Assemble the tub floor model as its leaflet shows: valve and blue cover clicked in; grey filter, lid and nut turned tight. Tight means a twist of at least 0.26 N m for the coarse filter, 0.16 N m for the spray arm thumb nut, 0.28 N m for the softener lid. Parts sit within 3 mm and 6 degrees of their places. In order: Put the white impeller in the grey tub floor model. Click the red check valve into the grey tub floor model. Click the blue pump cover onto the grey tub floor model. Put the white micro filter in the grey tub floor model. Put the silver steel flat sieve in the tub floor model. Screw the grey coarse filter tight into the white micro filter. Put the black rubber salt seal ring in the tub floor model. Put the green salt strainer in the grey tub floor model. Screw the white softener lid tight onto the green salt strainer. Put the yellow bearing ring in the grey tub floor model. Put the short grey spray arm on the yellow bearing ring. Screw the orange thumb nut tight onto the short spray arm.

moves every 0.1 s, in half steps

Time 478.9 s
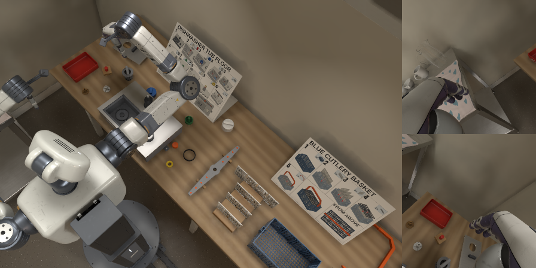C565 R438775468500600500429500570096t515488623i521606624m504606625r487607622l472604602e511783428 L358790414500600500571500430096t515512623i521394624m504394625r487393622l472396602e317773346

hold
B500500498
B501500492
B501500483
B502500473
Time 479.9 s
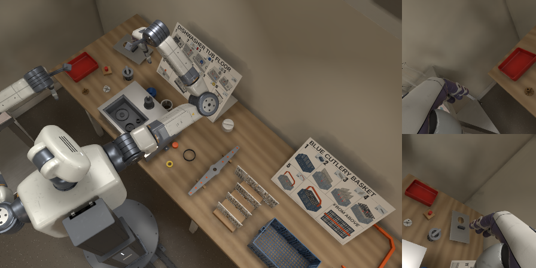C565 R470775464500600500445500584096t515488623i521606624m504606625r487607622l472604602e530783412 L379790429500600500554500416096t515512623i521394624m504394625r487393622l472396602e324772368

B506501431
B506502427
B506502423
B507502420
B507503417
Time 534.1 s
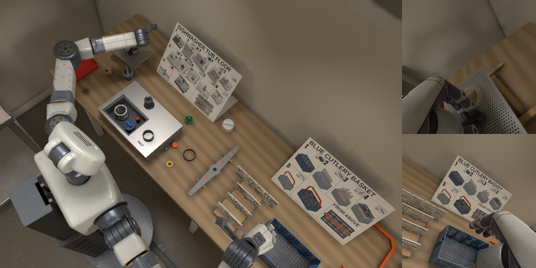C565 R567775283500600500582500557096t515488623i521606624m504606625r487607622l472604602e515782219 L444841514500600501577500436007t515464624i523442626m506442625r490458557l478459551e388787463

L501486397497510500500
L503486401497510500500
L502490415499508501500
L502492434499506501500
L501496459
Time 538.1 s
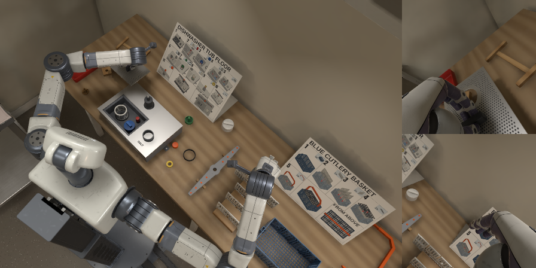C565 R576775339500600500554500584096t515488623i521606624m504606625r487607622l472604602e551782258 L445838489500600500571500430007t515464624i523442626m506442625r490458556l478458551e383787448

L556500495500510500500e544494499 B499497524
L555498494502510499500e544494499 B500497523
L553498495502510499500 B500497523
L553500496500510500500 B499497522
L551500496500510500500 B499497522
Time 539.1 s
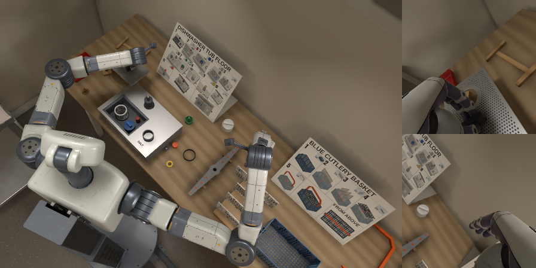C565 R573775360500600500540500592096t515488623i521606624m504606625r487607622l472604602e561782277 L444838489500600499571500430007t515464624i523442626m506442625r490458556l478458551e386787440

L536498497502506500500 B500498516
L534498498502506500500 B499498514
L532500499 B499498512
L526498498500504500500e522494499 B500498511
L524498498500504500500e519490495 B500499510
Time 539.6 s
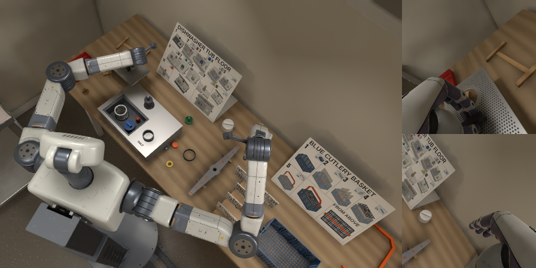C565 R572775367500600500536500593096t515488623i521606624m504606625r487607622l472604602e564782284 L445837489500600500571500430007t515464624i523442626m506442625r490458556l478458551e387787436

L520498499500504500500 B499500509
L516498498500504500500 B499500507
L512498496 B500499506
L510500499500502500500 B500499504
L510500501 B500500502
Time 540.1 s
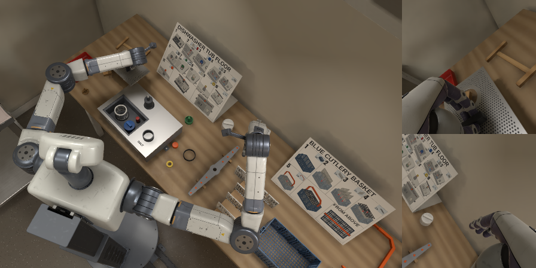C565 R571775370500600500534500594096t515488623i521606624m504606625r487607622l472604602e565782287 L445838489500600500571500430007t515464624i523442626m506442625r490458556l478458551e388786435

hold
hold
hold
hold
hold
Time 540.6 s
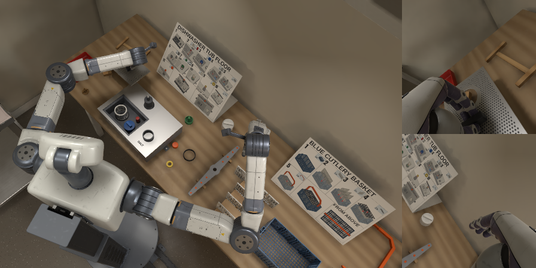C565 R571775370500600500534500594096t515488623i521606624m504606625r487607622l472604602e565782287 L445837489500600500571500430007t515464624i523442626m506442625r490458556l478458551e388786435

L494478487
L487460471
L473464445e448472502
L461484420e438460501
L457498404e437446497
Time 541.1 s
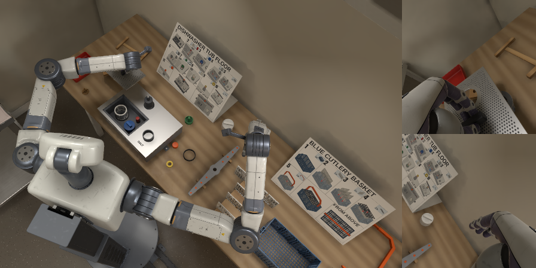C565 R571775370500600500534500594096t515488623i521606624m504606625r487607622l472604602e565782287 L439832477500600501571500430007t515464624i523442626m506442625r490458556l478458551e379781435

L460500402e449434492
L474500398e468428488
L488500397e494426485
L506500395e518422482
L520498395e538432481
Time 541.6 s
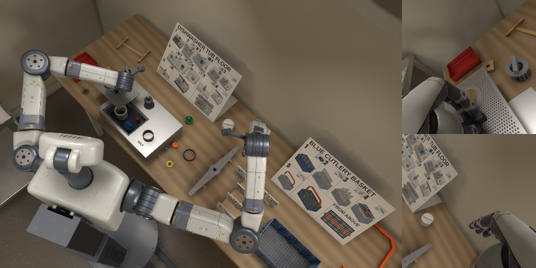C565 R570775370500600500534500594096t515488623i521606624m504606625r487607622l472604602e565782287 L436832451500600501571501430007t515464624i523442626m506442625r490458556l478458551e373763432

L535498399e558444481
L543504404e567462484
L545520416e569484490
L538536429e562508497
L523550455e545524503
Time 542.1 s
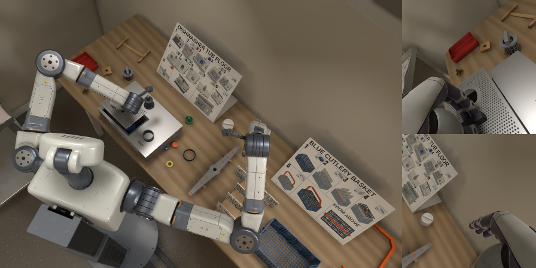C565 R571775370500600500534500594096t515488623i521606624m504606625r487607622l472604602e565782287 L445837430500600501571501430007t515464624i523442626m506442625r490458556l478458551e389756429

L510548479e527528505
L501532494e511518505
L500512500
hold
hold
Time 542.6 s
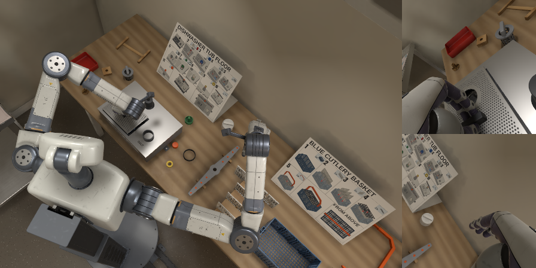C565 R571775370500600500534500594096t515488623i521606624m504606625r487607622l472604602e565782287 L446843429500600500571500430007t515464624i523442626m506442625r490458556l478458551e392760430

hold
L504502498504500502500
L505506495511500505500
L505510495
L502512498
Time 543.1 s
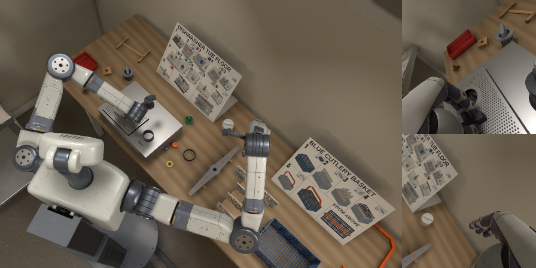C565 R571775370500600500534500594096t515488623i521606624m504606625r487607622l472604602e565782287 L446844428497600505571505430007t515464624i523442626m506442625r490458556l478458551e396761429

L500514500
L498514500
L500512500
L500512500
L500510500
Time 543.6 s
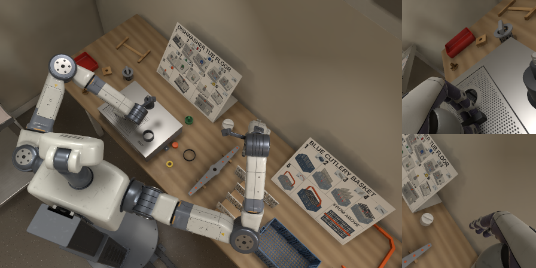C565 R571775370500600500534500594096t515488623i521606624m504606625r487607622l472604602e565782287 L446848429497600505571505430007t515464624i523442626m506442625r490458556l478458551e397763430

L500508500t502481493r499499500
L500506500
hold
hold
L500494500
L500482500
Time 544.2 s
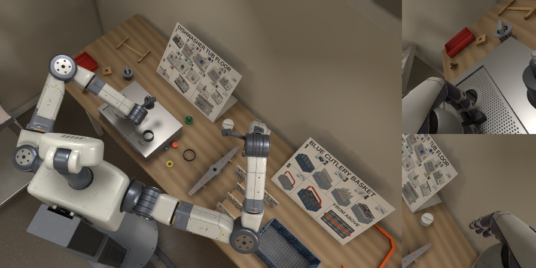C565 R571775370500600500534500594096t515488623i521606624m504606625r487607622l472604602e565782287 L446848428498600505571505430007t515464624i523442626m506442625r490457556l478458551e397763430

L500472500
L500470500
L500480498
hold
hold
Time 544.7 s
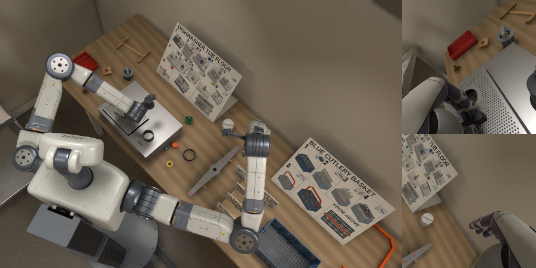C565 R571775370500600500534500594096t515488623i521606624m504606625r487607622l472604602e565782287 L446843428498600505571505430007t515464624i523442626m506442625r490457556l478458551e395760429

hold
L500508502
L498516502502498502500
L498520502
L500516500e510504499
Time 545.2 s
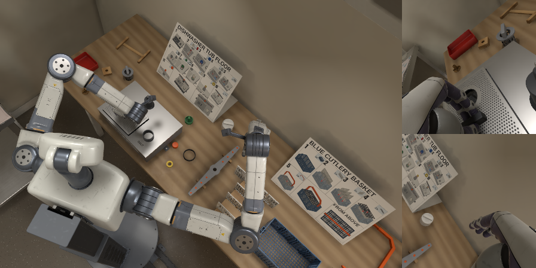C565 R571775370500600500534500594096t515488623i521606624m504606625r487607622l472604602e565782287 L446845429497600506572506431007t515464624i523442626m506442625r490457556l478458551e396762430

L502514500
L500510500
L500510500
L500508500
L500506500
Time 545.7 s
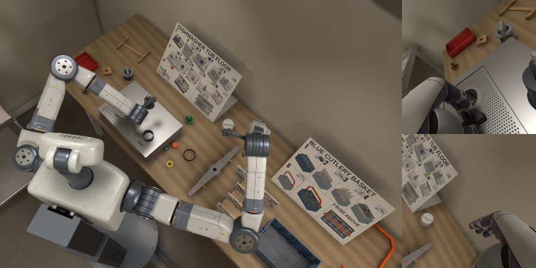C565 R571775370500600500534500594096t515488623i521606624m504606625r487607622l472604602e565782287 L446848429497600506572506431007t515464624i523442626m506442625r490457556l478458551e398763430

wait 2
Lt502486495i499509497m499507497
Lt500495499i500503499m500502499
Lt500501500i500499500m500499500
Lt500503500i499497500m500497500
Lt500505500i500495500m500495500
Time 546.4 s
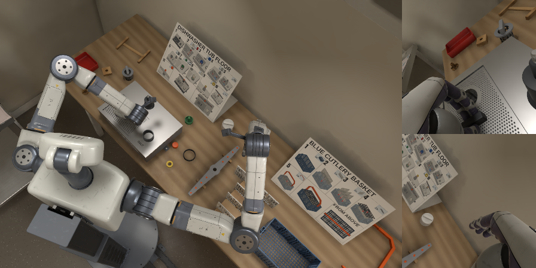C565 R571775370500600500534500594096t515488623i521606624m504606625r487607622l472604602e565782287 L446848429497600506572506431012t515467624i523440626m506439625r490457556l478458551e398763430

Lt500507500i500493500m500494500r500502503l500501504
Lt500504500i500495500r500501503l500501503
Lr500502506l501502505
L500496500r500501504l501500503
L500474500i500501499l500500503
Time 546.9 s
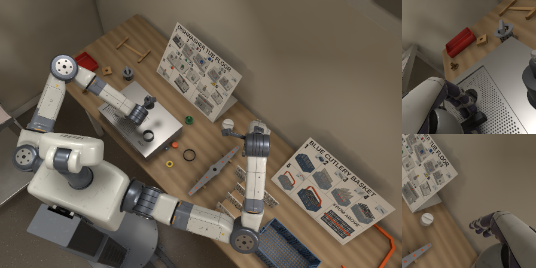C565 R571775370500600500534500594096t515488623i521606624m504606625r487607622l472604602e565782287 L446848429497600506572506431022t515472624i523434626m506434625r490459562l478460556e398763430

L500450504500504500500r500500502l500500503
L497448529498526500500r500500502l500500502
L492464555498552502500r500500502
L489482580498572500500r500500502l501500501e414474502
L489494592498582500500e400482502
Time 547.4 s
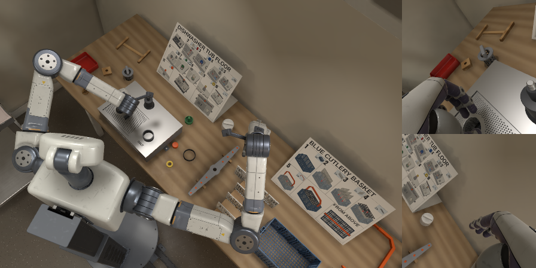C565 R571775370500600500534500594096t515488623i521606624m504606625r487607622l472604602e565782287 L445839441498600505541505409022t515472624i523435625m506434625r490459565l479460559e386756429

L487498596498588500500e389498501
L487500596498590502500l500501500e385506497
L487500596498590502500e390514493
L489500596498588500500e404520491
L490500590498580500500e424520491
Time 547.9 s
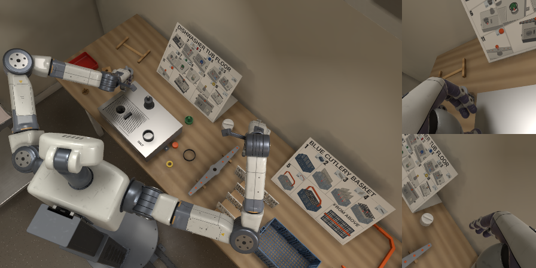C565 R570775370500600500534500594096t515488623i521606624m504606625r487607622l472604602e565782287 L442839464499600503467502406022t515472624i523435625m506434625r490459566l478461559e360758428

L489502582498572500500e453512491
L492502571498566498500e475508495
L493500565500558498500e484518502
L493500561500552498500e483546510
L495500559500550500500e482574514
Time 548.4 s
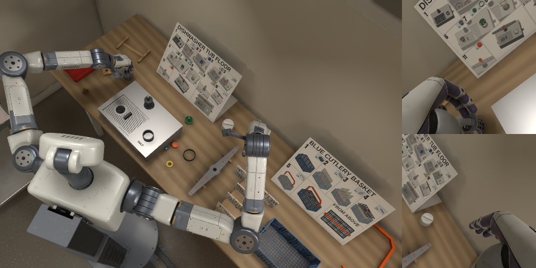C565 R571775370500600500534500594096t515488623i521606624m504606625r487607622l472604602e565782287 L440839481500600501424501435022t515472624i523435625m506434625r490459566l478461559e353763428

L493502561500554500500e492596519
L491504563498556500500e512602521
L493512557498552500500e530590519
L497530541500540500500e536566514
L499538524502526500500
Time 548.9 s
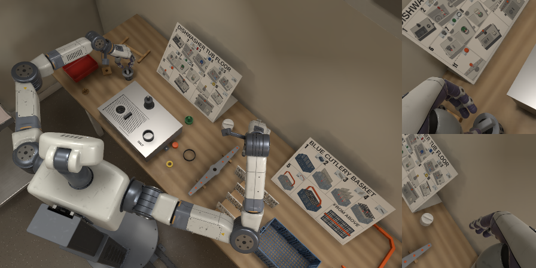C565 R571775370500600500534500594096t515488623i521606624m504606625r487607622l472604602e565782287 L439843494500600500404500470022t515472624i523435625m506434625r490459566l478461559e356785433

L499524510
hold
L500500498500500500500
hold
L500502500t500502500i501498500m500499500
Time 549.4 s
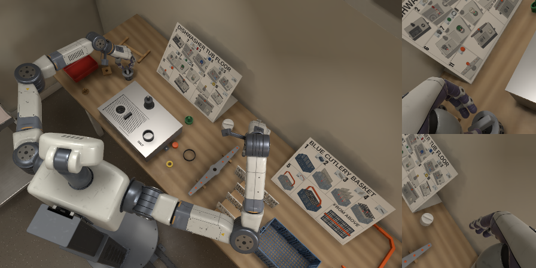C565 R571775370500600500534500594096t515488623i521606624m504606625r487607622l472604602e565782287 L439844495500600500404500473022t515472624i523435625m506434625r490459566l478461559e358787433

L502514502
L502532504500498500500
L502540502
L500538502
L500524500
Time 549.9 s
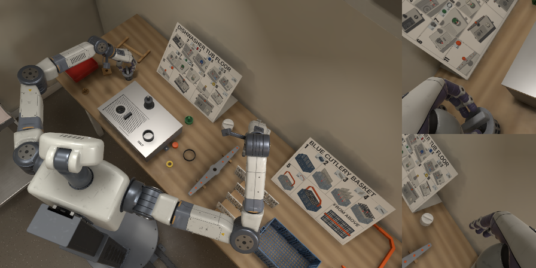C565 R571775370500600500534500594096t515488623i521606624m504606625r487607622l472604602e565782287 L439852495500600500404500472025t515473624i524433625m506433625r490459566l478461559e359791433

hold
hold
hold
Lt500495500i500504500m500505500
hold
Lt500495500i500504500m500505500
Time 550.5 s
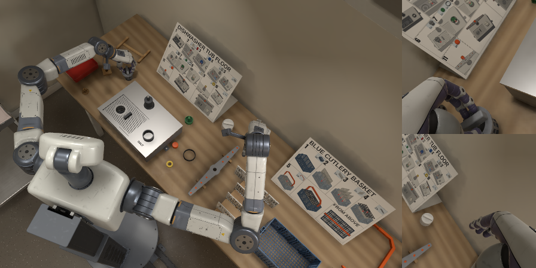C565 R571775370500600500534500594096t515488623i521606624m504606625r487607622l472604602e565782287 L439852495500600500404500472018t515470624i524436625m506437626r490459566l478461559e359792433

Lt500496500i500504500m500505500
Lt500496500i500504500m500505500
Lt500496500i499504500m500506500
Lt500498500i499504500m500503499
Lt500501500i500504500m500500499
